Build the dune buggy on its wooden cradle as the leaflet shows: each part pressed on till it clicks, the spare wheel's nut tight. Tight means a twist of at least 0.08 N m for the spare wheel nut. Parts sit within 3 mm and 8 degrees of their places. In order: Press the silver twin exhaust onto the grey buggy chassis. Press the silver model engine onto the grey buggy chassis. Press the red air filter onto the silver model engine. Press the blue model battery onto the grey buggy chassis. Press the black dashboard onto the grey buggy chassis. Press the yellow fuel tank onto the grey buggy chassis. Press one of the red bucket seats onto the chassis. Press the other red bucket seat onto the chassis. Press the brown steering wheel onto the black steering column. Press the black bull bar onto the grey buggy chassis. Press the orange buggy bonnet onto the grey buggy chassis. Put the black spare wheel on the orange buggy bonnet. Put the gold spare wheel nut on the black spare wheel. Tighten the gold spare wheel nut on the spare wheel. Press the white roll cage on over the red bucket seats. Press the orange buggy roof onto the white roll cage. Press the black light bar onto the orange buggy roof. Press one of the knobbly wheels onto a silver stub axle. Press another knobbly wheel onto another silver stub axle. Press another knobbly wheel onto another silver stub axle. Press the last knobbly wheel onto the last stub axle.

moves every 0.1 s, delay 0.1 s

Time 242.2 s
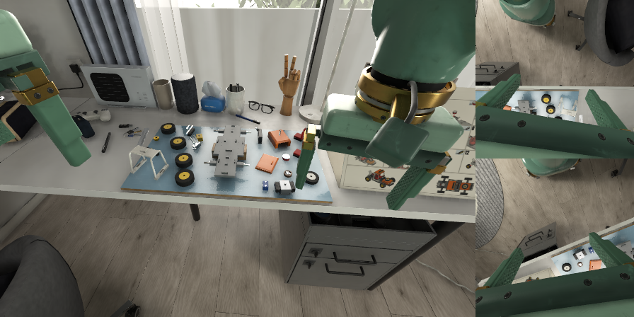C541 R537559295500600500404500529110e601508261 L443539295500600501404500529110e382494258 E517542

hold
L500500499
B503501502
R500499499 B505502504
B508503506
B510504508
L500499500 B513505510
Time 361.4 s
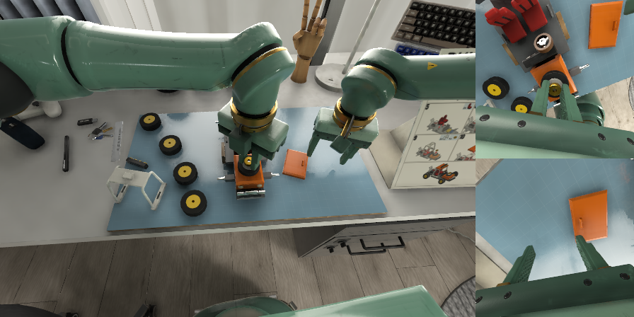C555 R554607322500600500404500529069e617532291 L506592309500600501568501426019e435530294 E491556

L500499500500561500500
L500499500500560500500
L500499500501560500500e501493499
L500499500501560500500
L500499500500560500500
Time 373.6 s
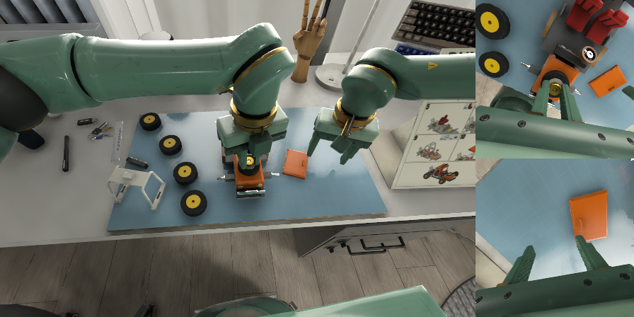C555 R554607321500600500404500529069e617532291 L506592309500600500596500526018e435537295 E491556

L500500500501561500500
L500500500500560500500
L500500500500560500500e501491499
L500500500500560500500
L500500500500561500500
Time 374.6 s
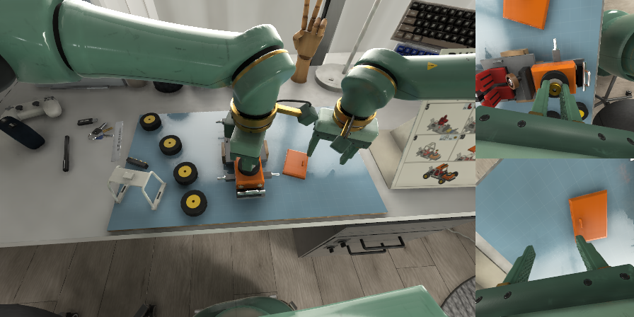C555 R554607322500600500404500529069e617532291 L506593309499600501454500411018e437523293 E491556

L500500499500560499500
L500500499500560500500
L500500499500560501500
L500500499500560500500e501496499
L500499499500547500500
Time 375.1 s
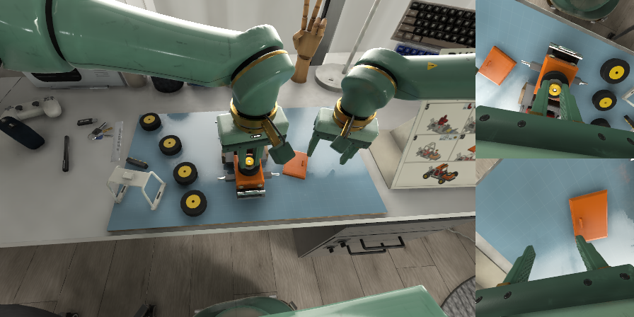C555 R554607322500600500404500529069e617532291 L506593309500600501401500489018e438520293 E491556

L500499499500523500500
L500499499500506500514
L500499499500501500510
hold
hold
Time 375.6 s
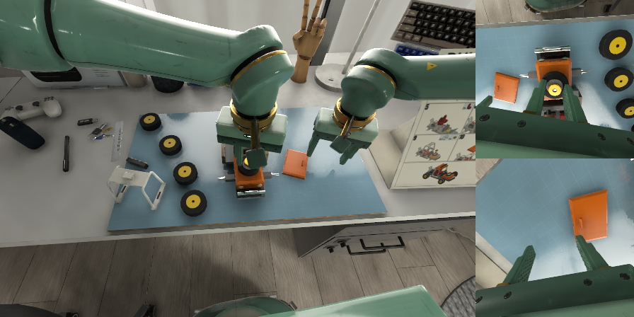C555 R554607322500600500404500529069e617532291 L506593309500600501402500521028e438520293 E491556

L500500500500486500500
L500500500500463500500
L500500500500447500500
L500499499500441500500
L500499499500439500500e497509502
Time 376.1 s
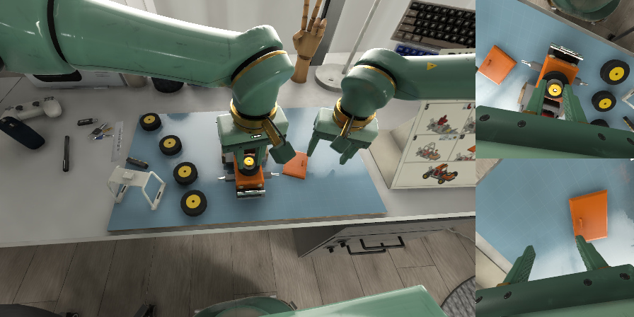C555 R554607322500600500404500529069e617532291 L506593309500600501410500456028e437521293 E491556

L500500500500439500500
L500500500500440500500
L499499500500440500500
L499499499500440500500
L500500499500440500500
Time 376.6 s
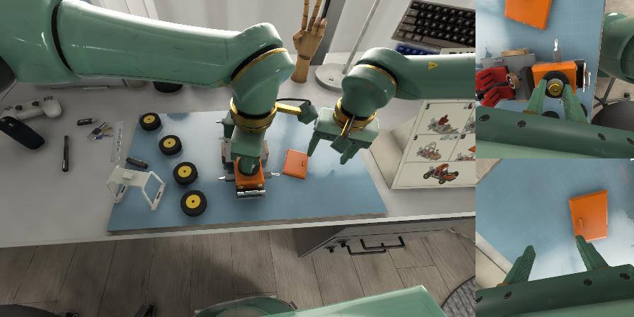C555 R554607321500600500404500529069e617532291 L506593309500600500499500400028e436526294 E491556

L500500499500440500500
L500499499500440500500e497512501
L500500499500440500500
L500500500500440500500
L500500500500441501500
